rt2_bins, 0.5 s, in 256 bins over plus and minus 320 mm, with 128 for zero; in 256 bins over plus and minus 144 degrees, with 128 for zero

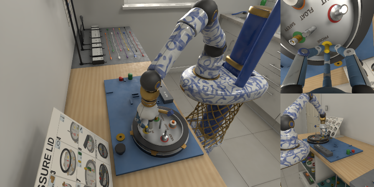R 522 278 68, 0 1 -100, 86 51 0, 16, tips 0 -17 147, 13 8 147, -14 7 147. Base. Camera 675 701 639, -20 -74 -64, -97 25 3

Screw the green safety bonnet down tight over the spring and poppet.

0 128 123 135 128 128 130 189 128 124 128 132 130 128 124 131 128 128 128 128
